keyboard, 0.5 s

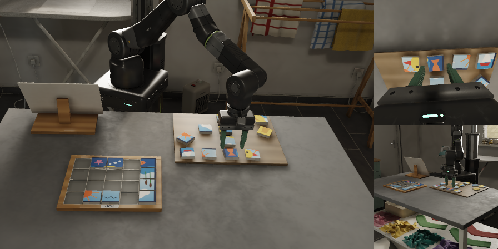R 203 807 1121, 0 100 0, -100 0 -9, 55. Base. Camera 862, 4 55 84, 100 -6 0

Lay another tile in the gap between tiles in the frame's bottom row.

> f27 x12
